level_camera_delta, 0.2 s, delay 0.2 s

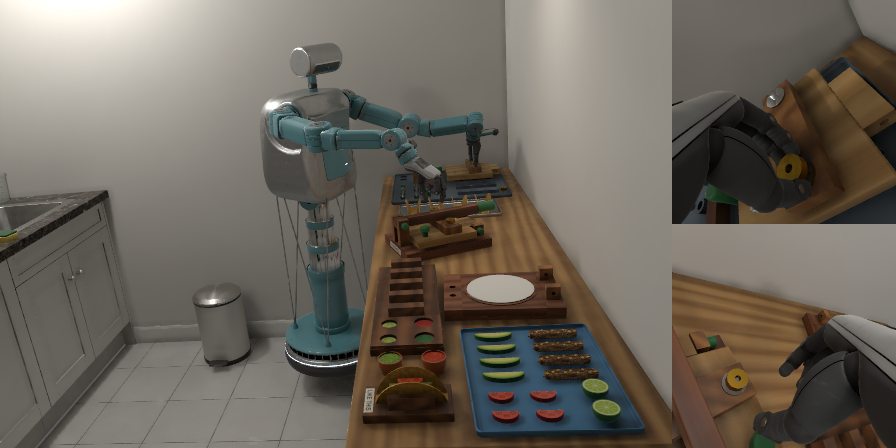R 249 548 1832, 11 99 12, 70 1 -71, 28, tips 14 17 124, 15 77 125, 6 43 74. L 552 645 2642, -1 100 0, 2 0 -100, 24, tips 15 -25 125, 24 -64 125, 6 -64 126. Base. Camera 734, -3 31 95, 99 11 0

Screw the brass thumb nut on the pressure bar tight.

R500500500500500500499t500500500m500500500 L501500500500514500483t501486497i499507498m500507498 B500500500
